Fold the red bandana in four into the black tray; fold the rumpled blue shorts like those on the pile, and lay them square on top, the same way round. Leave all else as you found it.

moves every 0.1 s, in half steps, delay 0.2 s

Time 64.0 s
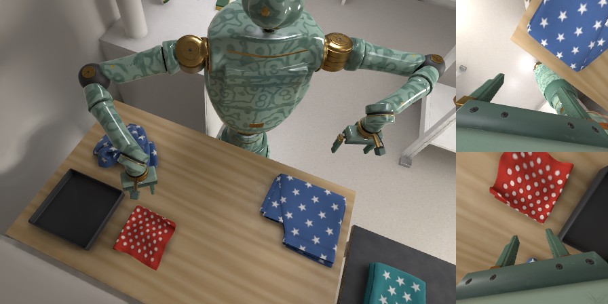C560 R434748343495599487406491468054e402673410 L620721376500600500400500501109e674664424

R513498490500496500500 B500500492
R516498487500496500500 B500499491
R518500484500496500500 B500499489
R519500482500494500500 B500500487
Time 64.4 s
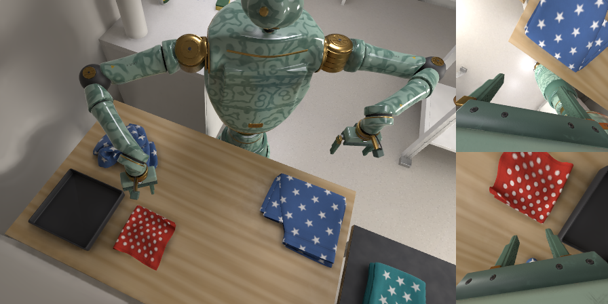C560 R435748343495599487406491469054e402674411 L618721374500600500400500504109e673664421

R522500482500494500500 B500500486
R526498480500494500500e510506475 B500499485
R526498480500494500500e512502469 B500499484
R526500477500494500500e512510471 B501500483
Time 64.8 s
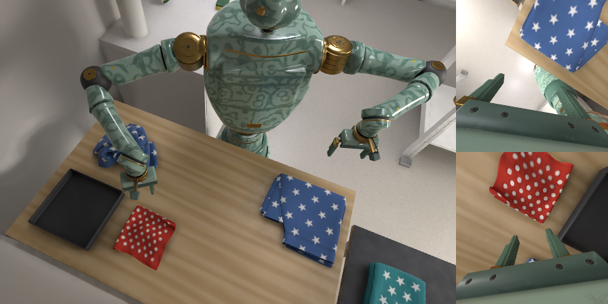C560 R435748343495599487406491468054e402676411 L615721371500600500400500507109e672664415

R527500475500492500500e514512470 B501500482
R531500474500492500500 B500499481
R532498472500492500500 B500499481
R534498473500492500500 B500500480
